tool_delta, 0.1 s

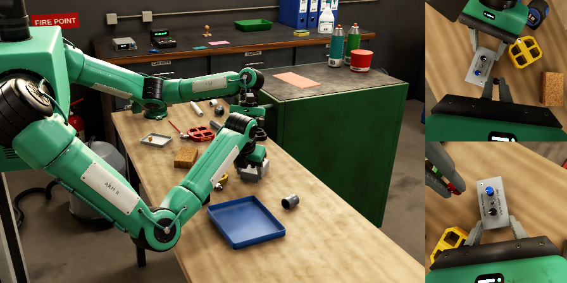R 112 673 1195, 18 90 39, 90 0 -43, 59. L 97 615 1281, -11 91 -40, -97 -1 25, 14. Base. Camera 1524, 0 43 90, 100 1 0

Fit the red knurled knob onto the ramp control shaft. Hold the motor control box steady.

R499500502500500500490 L508466511494499514486 B500500500
